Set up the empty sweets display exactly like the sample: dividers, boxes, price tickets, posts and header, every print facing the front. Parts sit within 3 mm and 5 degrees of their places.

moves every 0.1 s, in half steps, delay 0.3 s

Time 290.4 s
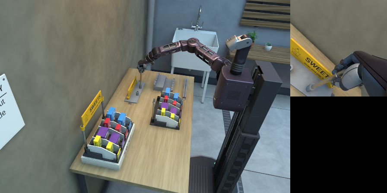C536 R501698614494600507403493522004t512529604i521547606m505545605r492533552l483533547e592641611

Ri499496499
hold
hold
hold
hold
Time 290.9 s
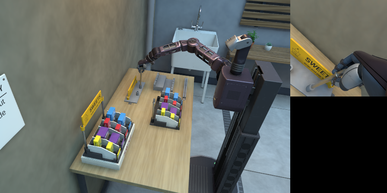C536 R501698614494600507403493522004t513530604i521548606m505545605r492533552l483532547e592641611

R502476496
R502454496
R502438496
R502428496
R505408493
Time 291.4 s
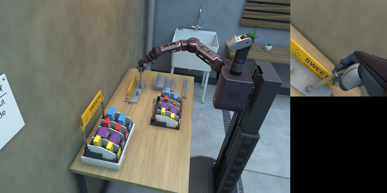C536 R501694613494600507403493522004t513530604i521548606m505545605r492533552l483532547e593640611

R512394481e515452494
R543430447e534452504
R571482410
R590520392500500498500
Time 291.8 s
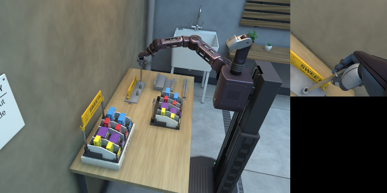C536 R502677612494600507403492522004t513530604i521548606m505545605r492533552l483532547e595633610

R590532388e538504523
R586538391
R576538402
R555538428
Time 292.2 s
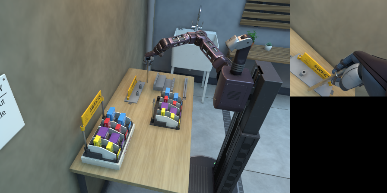C536 R518677593494600507403492522004t513530604i521548606m505545605r492533552l483532547e604629613

R534538456
R515526480
R505512493
R502500496
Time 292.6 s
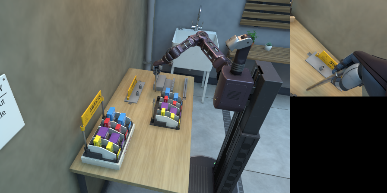C536 R529685578494600508403492522004t513530604i521548606m505545605r492533552l483532547e605630615

hold
hold
hold
hold
